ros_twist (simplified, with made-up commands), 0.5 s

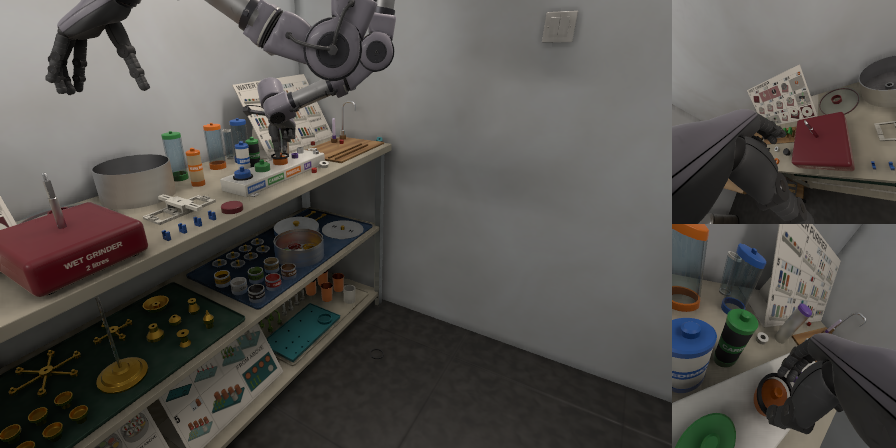R 386 -332 901, 0 0 -100, -5 -100 0, 41, tips 15 19 124, 23 74 125, 5 77 125, -12 43 56, -28 40 51. L 553 286 1185, 0 0 -100, -100 0 0, 96, tips 15 12 123, 26 -105 124, 5 -106 125, -16 -106 122, -40 -102 103. Base. Camera 154 991 1252, 4 -91 -42, -100 -3 -3

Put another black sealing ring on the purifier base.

right_twist: {linear: {x: -0.001, y: 0.001, z: -0.022}, angular: {x: 0.00, y: 0.00, z: 0.00}}
right_gripper: {position: 0.027}
right_thumb: {thumb_x: 0.000, thumb_y: 0.000, thumb_z: 0.000}
right_index: {index_x: 0.000, index_y: 0.000, index_z: 0.000}
right_middle: {middle_x: 0.000, middle_y: 0.000, middle_z: 0.000}
right_ring: {ring_x: 0.000, ring_y: 0.000, ring_z: 0.000}
right_little: {little_x: 0.000, little_y: 0.000, little_z: 0.000}
left_twist: {linear: {x: 0.000, y: 0.000, z: 0.000}, angular: {x: 0.00, y: 0.00, z: 0.00}}
left_gripper: {position: 0.096}
left_thumb: {thumb_x: 0.000, thumb_y: 0.000, thumb_z: 0.000}
left_index: {index_x: 0.000, index_y: 0.000, index_z: 0.000}
left_middle: {middle_x: 0.000, middle_y: 0.000, middle_z: 0.000}
left_ring: {ring_x: 0.000, ring_y: 0.000, ring_z: 0.000}
left_little: {little_x: 0.000, little_y: 0.000, little_z: 0.000}
cmd_vel: {linear: {x: 0.000, y: 0.000}, angular: {z: 0.000}}
